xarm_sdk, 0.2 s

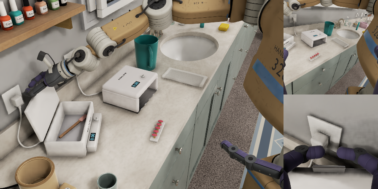R 737 -474 1063, 84 -28 -47, -31 -95 0, 15, tips 0 -16 130, 0 16 130. L 296 99 1248, -9 -99 -11, -97 6 25, 126, tips 0 75 146, 0 -74 147. Camera 610 372 1579, -25 -78 -58, -95 31 -1
right.set_servo_cartesian([736.6, -473.9, 1062.8, 179.5, -62.0, -17.6])
right.set_gripper_position(103)
right.move_thumb(0.0, -16.1, 130.1)
right.move_index(0.0, 15.8, 130.2)
left.set_servo_cartesian([295.6, 99.5, 1247.6, 113.2, -74.3, -27.4])
left.set_gripper_position(850)
left.move_thumb(0.0, 74.6, 146.0)
left.move_index(0.0, -74.1, 146.5)

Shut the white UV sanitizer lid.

right.set_servo_cartesian([722.5, -467.7, 1065.0, 179.4, -61.9, -17.4])
right.set_gripper_position(104)
right.move_index(0.0, 15.7, 130.3)
left.set_servo_cartesian([295.7, 99.4, 1247.6, 113.1, -74.4, -27.2])
